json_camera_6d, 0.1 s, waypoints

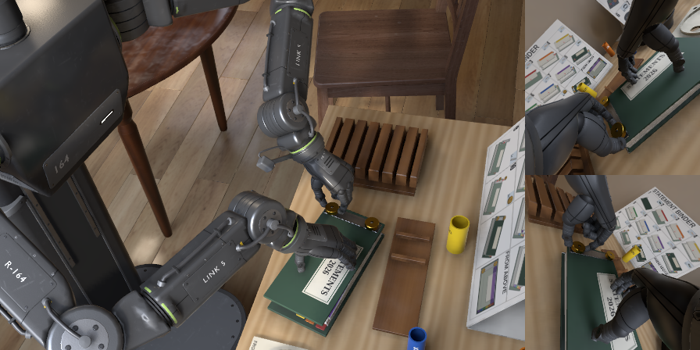R 105 148 1037, 13 68 72, 96 -26 7, 65, tips 13 1 105, 18 78 105, 3 78 105, -11 78 102, -23 79 90. L 130 57 1110, 12 67 73, -83 -34 45, 12, tips 13 -21 105, 12 -55 106, 5 -36 62, -9 -33 55, -18 -33 50. Base. Camera 915, -12 -68 -72
{"right": {"position": [0.105, 0.148, 1.037], "rotation": [-0.233, -0.688, 0.688, 0.964, -0.257, 0.070], "gripper": 0.065, "thumb": [0.013, 0.001, 0.105], "index": [0.018, 0.078, 0.105], "middle": [0.003, 0.078, 0.105], "ring": [-0.011, 0.078, 0.102], "little": [-0.023, 0.079, 0.090]}, "left": {"position": [0.130, 0.057, 1.110], "rotation": [-0.551, 0.657, -0.515, -0.825, -0.337, 0.453], "gripper": 0.012, "thumb": [0.013, -0.021, 0.105], "index": [0.012, -0.055, 0.106], "middle": [0.005, -0.036, 0.062], "ring": [-0.009, -0.033, 0.055], "little": [-0.018, -0.033, 0.050]}, "base": [0.000, 0.000, 0.000]}

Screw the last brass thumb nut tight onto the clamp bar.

{"right": {"position": [0.105, 0.158, 1.046], "rotation": [-0.221, -0.692, 0.687, 0.968, -0.242, 0.067], "gripper": 0.066, "thumb": [0.016, 0.003, 0.106], "index": [0.017, 0.078, 0.105], "middle": [0.003, 0.086, 0.106], "ring": [-0.011, 0.078, 0.102], "little": [-0.023, 0.079, 0.090]}, "left": {"position": [0.131, 0.058, 1.111], "rotation": [-0.612, 0.629, -0.479, -0.781, -0.386, 0.491], "gripper": 0.000, "thumb": [0.017, -0.056, 0.088], "index": [0.019, -0.023, 0.089], "middle": [0.005, -0.036, 0.058], "ring": [-0.009, -0.035, 0.054], "little": [-0.017, -0.033, 0.048]}, "base": [0.001, 0.000, 0.000]}
